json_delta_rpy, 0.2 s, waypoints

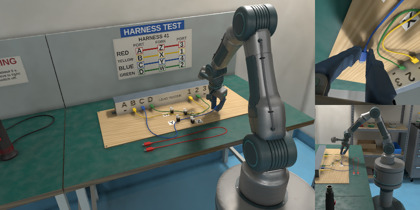R 541 -127 40, 24 -17 -96, 93 31 18, 16. Base. Camera -435 517 679, 84 -28 -47, -35 -94 -7

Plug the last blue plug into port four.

{"arm": {"position": {"x": 6.0, "y": -31.1, "z": 1.7}, "rotation": {"roll": 2.0, "pitch": -2.1, "yaw": 13.0}, "grip": 0.13}, "base": {"forward": 0.1, "left": 0.0, "turn_left": 0.0}}
